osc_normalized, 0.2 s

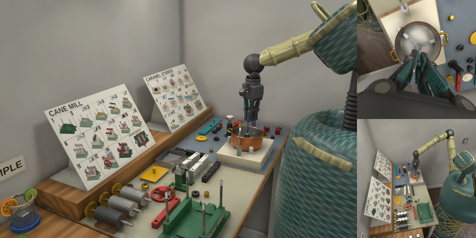R 586 -233 183, 0 0 -100, 99 -14 0, 7. Base. Camera -284 712 632, 79 -51 -34, -55 -83 -3

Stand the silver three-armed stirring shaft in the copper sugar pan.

[-0.003, 0.000, -0.099, 0.002, 0.003, 0.002, 0.57, 0.000, 0.000, 0.000]
